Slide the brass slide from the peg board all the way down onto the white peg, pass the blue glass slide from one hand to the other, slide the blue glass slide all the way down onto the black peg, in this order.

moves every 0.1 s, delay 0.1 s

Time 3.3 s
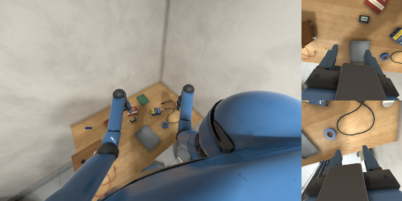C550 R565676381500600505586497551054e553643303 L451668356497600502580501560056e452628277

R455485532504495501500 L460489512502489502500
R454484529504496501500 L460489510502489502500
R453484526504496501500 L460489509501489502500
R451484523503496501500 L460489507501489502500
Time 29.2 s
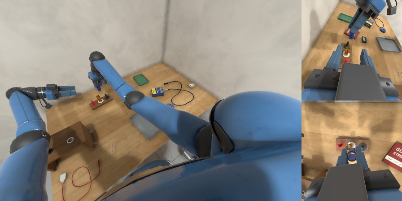C550 R409623385465593513560511580024e486591325 L378612362576542550559489420050e391591277

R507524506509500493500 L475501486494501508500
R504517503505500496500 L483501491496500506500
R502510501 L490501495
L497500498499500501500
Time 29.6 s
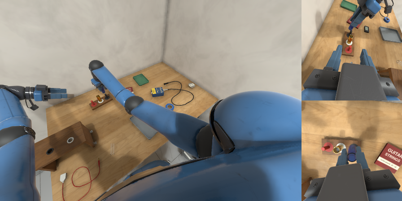C550 R411631387472594521560500580024e485595323 L370612358572551547559488420050e387584276

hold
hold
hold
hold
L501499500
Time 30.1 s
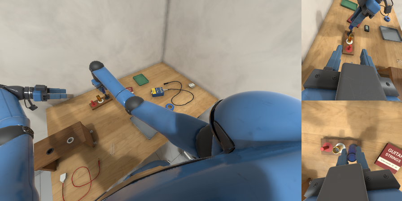C550 R411632387472594521560500580024e485595322 L370612358572551546559488420050e387583276

hold
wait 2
R502500501500501500500 B500500501
R505500503 B500500503
R509500505500502500500 B500500507
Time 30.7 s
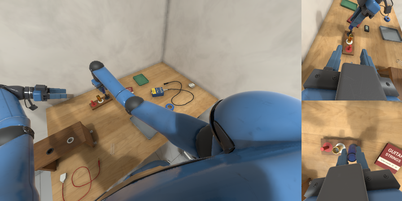C550 R412632387472594521560500580024e486596322 L370612358572551546559488420050e387583276

R513499507500502500500 B500500511
R516499508501503500500 B500500514
R520500510500503500500 B500500517
R523500511500504500500 B500500519
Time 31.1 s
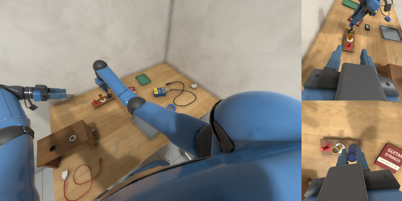C550 R418632390473593523563500577024e489600324 L370612358572551546559488420050e386583275

R524499512500504500500 B500500521
R524500511500504499500 B500500521
R524499511500504499500 B500500521
R524500510500504500500 B500500520
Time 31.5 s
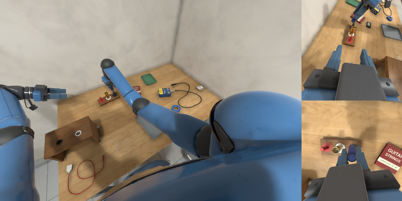C550 R427632395474594524567500574024e493602325 L370612358572551546559488420050e387583276

R522500509500504500500 B500500519
R520499508500503500500 B500500517
R516499506500502500500 B500500514
R512500504500502500500 B500500510
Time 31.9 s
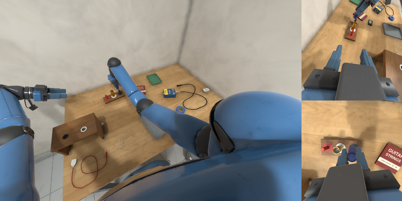C550 R437631400475594525571500570024e498606327 L370612358572551546559488420050e387583276

R508500503 B500500506
R504500502 B500500503
hold
hold
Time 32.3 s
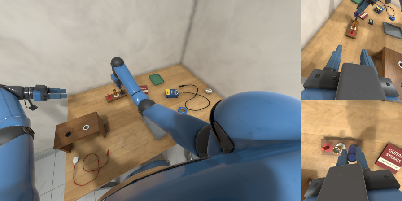C550 R440632401476594526573500569024e500607328 L370612358572551546559488420050e387583276

hold
R501500500498500498500
R501500499496500496500
R502499499493500494500
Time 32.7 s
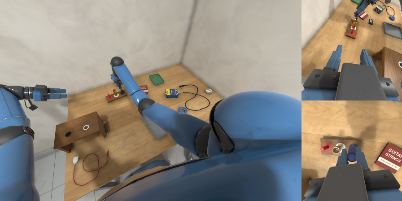C550 R441632401478595524573500569024e499606328 L370612358572551546559488420050e387583276

R502500499491500492500
R502499499492500493500
R501499499495500495500
R501499499497500498500
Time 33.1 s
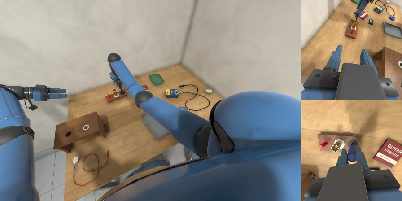C550 R441632401488599512573500569024e496594333 L370612358572551546559488420050e387583276

hold
R501499500
hold
hold
R500502500500500499500
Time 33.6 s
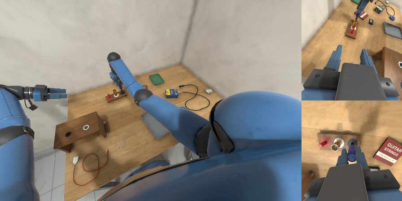C550 R441632401489599511573501569024e496593333 L370612358572551546559488420050e387583276

R500504500499500499500
R500505499
R501505500
R500506500
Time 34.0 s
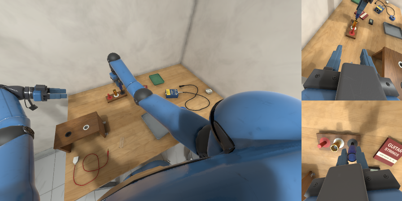C550 R441634401490599510573501569024e496593333 L370612358572551546559488420050e387583276

R500505500
R500505499
R500505500
R500505500
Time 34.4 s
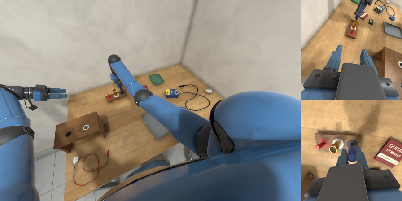C550 R441636401490599510573501569024e496594333 L370612358572551546559488420050e387583276

R500505500
R500505500
R500505500
R501505499
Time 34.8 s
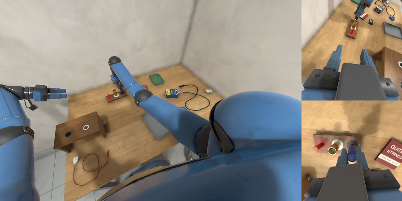C550 R441639401490599510573501569024e496594333 L370612358572551546559488420050e387583276

R501505499
R500506500
R500506500
R500505500
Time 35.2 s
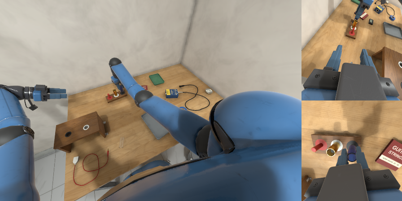C550 R441641401490599510573501569024e496595333 L370612358572551546559488420050e387583276

R500505500
R500505499
R501505499
R500505500
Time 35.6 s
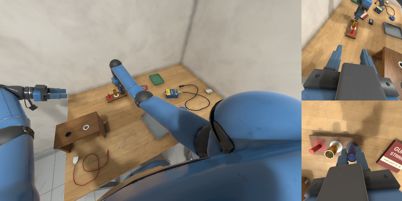C550 R441644401490599510573501569024e496596332 L370612358572551546559488420050e387583276

R500503501
R500502500
R501502499
R501503499
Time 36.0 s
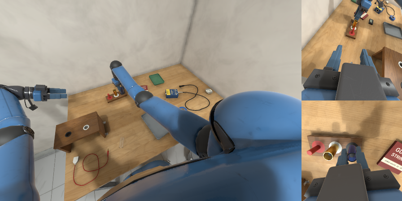C550 R441645401489599510573501569024e496596332 L370612358572551546559488420050e387583276

hold
hold
R500500500500500500500
hold
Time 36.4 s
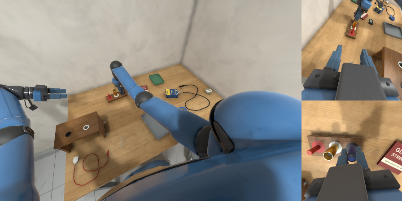C550 R441645401489599511573501569024e496597332 L370612358572551546559488420050e387583277

hold
hold
hold
R500500500500500500515
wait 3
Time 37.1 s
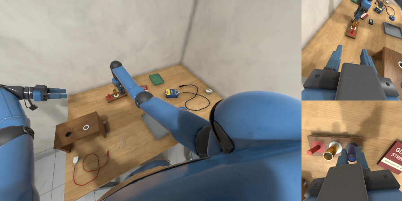C550 R441645401489599511573501569029e496597332 L370612358572551546559488420050e387583276

hold
hold
R501498499
R501495499499500500500
R502489498
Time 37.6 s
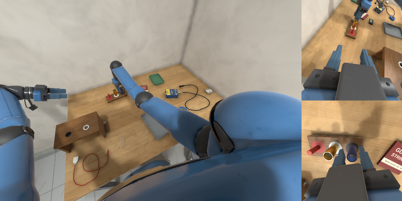C550 R441645401489599511573501569039e496597332 L370612358572551546559488420050e387583276

R502480498
R503472497
R503466496
R503466496
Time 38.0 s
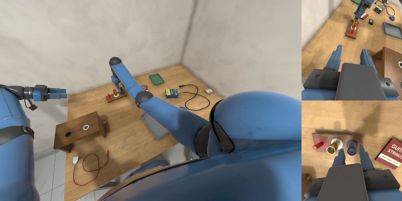C550 R443635400489599510573501569039e496595332 L370612358572551546559488420050e387583276

R503470497
R503477498
R502484499
R501491499500500499500
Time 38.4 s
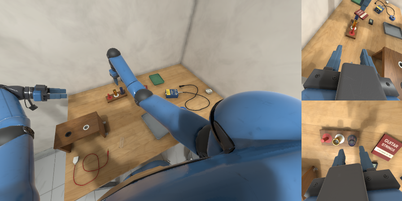C550 R444624399489599510573501569039e496593334 L370612358572551546559488420050e387583276

R500496499
R500499499
hold
hold
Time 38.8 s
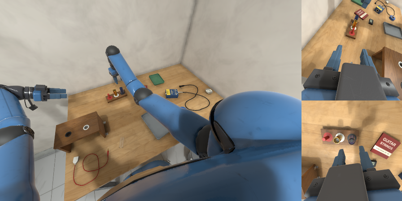C550 R444622398490599510573500569039e495592334 L370612358572551546559488420050e387583276

hold
hold
hold
hold
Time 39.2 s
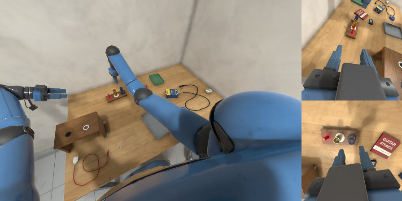C550 R444622398490599510573500569039e495592334 L370612358572551546559488420050e387583276

hold
hold
hold
hold
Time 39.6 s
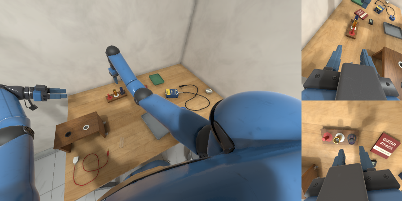C550 R444622399490599510573500569039e495592334 L370612358572551546559488420050e387583276

done
